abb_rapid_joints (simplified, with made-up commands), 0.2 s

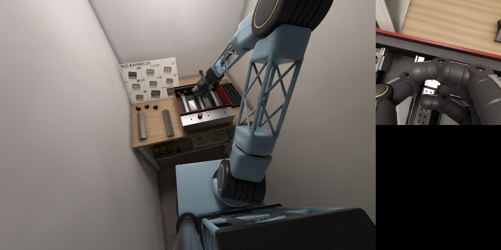R joints 17 33 15 115 49 10 20, 769 11 91, 45 23 -86, 31 -95 -9, 15, tips 0 -31 176, 30 -23 134, 0 7 174, -30 -16 151. Torso joints 497. Base. Camera 9 194 795, 53 -7 -84, -13 -99 0
MoveAbsJ [17.5,33.2,15.4,115.4,49.3,10.1,19.7], v10, fine, tool0;
g_MoveTo 14.8;
Set_thumb [0.0,-31.0,176.2];
Set_index [30.3,-23.4,134.3];
Set_middle [0.0,7.1,174.3];
Set_ring [-30.3,-16.2,151.3];
Set_torso [497.3];
Set_base [0.0,0.0,0.0];

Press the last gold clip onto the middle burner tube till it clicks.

g_MoveTo 13.7;
Set_thumb [0.0,-34.6,176.1];
Set_index [30.3,-23.8,134.3];
Set_middle [0.0,4.1,172.9];
Set_ring [-30.3,-16.0,151.6];
Set_base [0.2,0.0,0.0];
